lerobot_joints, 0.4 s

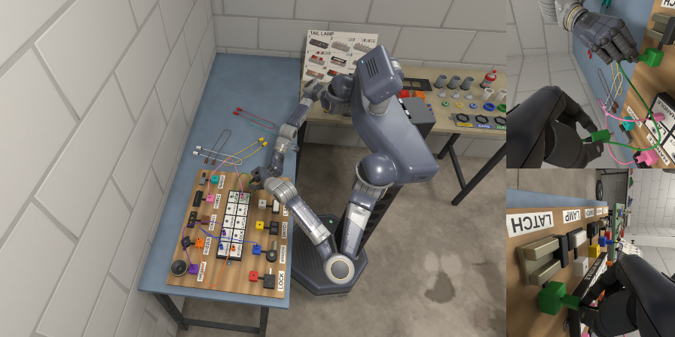R joints 80 59 -124 120 53 -24 -68, 396 -83 81, 72 14 -68, -18 98 2, 0, tips 16 37 124, 17 52 125, 6 44 71, -10 40 63, -21 39 57. L joints 54 63 -84 115 75 -49 -72, 468 37 212, 71 -24 -66, 31 95 -1, 3, tips 15 -34 124, 16 -59 125, 7 -45 63, -10 -43 56, -22 -41 51. Torso joints 649. Base. Camera 530 793 1289, -5 -61 -79, -100 9 0
{"right_j1.pos": 80.2, "right_j2.pos": 58.6, "right_j3.pos": -123.9, "right_j4.pos": 120.1, "right_j5.pos": 52.6, "right_j6.pos": -23.5, "right_j7.pos": -67.9, "right_grip.pos": 0, "right_thumb_x.pos": 15.8, "right_thumb_y.pos": 37.0, "right_thumb_z.pos": 123.6, "right_index_x.pos": 17.4, "right_index_y.pos": 52.5, "right_index_z.pos": 124.7, "right_middle_x.pos": 6.0, "right_middle_y.pos": 43.8, "right_middle_z.pos": 71.1, "right_ring_x.pos": -9.7, "right_ring_y.pos": 40.4, "right_ring_z.pos": 62.9, "right_little_x.pos": -21.0, "right_little_y.pos": 39.2, "right_little_z.pos": 56.8, "left_j1.pos": 54.4, "left_j2.pos": 62.5, "left_j3.pos": -83.8, "left_j4.pos": 115.0, "left_j5.pos": 75.5, "left_j6.pos": -48.5, "left_j7.pos": -71.5, "left_grip.pos": 3, "left_thumb_x.pos": 15.0, "left_thumb_y.pos": -34.1, "left_thumb_z.pos": 124.3, "left_index_x.pos": 15.7, "left_index_y.pos": -58.6, "left_index_z.pos": 125.5, "left_middle_x.pos": 6.8, "left_middle_y.pos": -45.1, "left_middle_z.pos": 62.8, "left_ring_x.pos": -10.1, "left_ring_y.pos": -43.3, "left_ring_z.pos": 56.0, "left_little_x.pos": -21.7, "left_little_y.pos": -41.3, "left_little_z.pos": 51.1, "t1.pos": 648.9, "forward.pos": 0.0, "left.pos": 0.0, "turn_left.pos": 0.0}

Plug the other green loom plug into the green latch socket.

{"right_j1.pos": 80.1, "right_j2.pos": 59.1, "right_j3.pos": -125.5, "right_j4.pos": 118.5, "right_j5.pos": 53.3, "right_j6.pos": -21.2, "right_j7.pos": -69.0, "right_grip.pos": 0, "right_thumb_x.pos": 17.5, "right_thumb_y.pos": 53.2, "right_thumb_z.pos": 117.5, "right_index_x.pos": 19.8, "right_index_y.pos": 36.5, "right_index_z.pos": 117.7, "right_middle_x.pos": 6.1, "right_middle_y.pos": 43.8, "right_middle_z.pos": 66.1, "right_ring_x.pos": -9.7, "right_ring_y.pos": 40.4, "right_ring_z.pos": 58.9, "right_little_x.pos": -20.6, "right_little_y.pos": 39.4, "right_little_z.pos": 53.4, "left_j1.pos": 54.2, "left_j2.pos": 62.5, "left_j3.pos": -83.8, "left_j4.pos": 114.8, "left_j5.pos": 75.5, "left_j6.pos": -48.5, "left_j7.pos": -71.6, "left_grip.pos": 0, "left_thumb_x.pos": 15.6, "left_thumb_y.pos": -42.1, "left_thumb_z.pos": 122.2, "left_index_x.pos": 16.8, "left_index_y.pos": -50.6, "left_index_z.pos": 123.3, "left_middle_x.pos": 6.7, "left_middle_y.pos": -44.7, "left_middle_z.pos": 63.1, "left_ring_x.pos": -10.4, "left_ring_y.pos": -42.8, "left_ring_z.pos": 56.1, "left_little_x.pos": -21.1, "left_little_y.pos": -40.9, "left_little_z.pos": 51.6, "t1.pos": 648.7, "forward.pos": 0.0, "left.pos": -0.2, "turn_left.pos": 0.0}
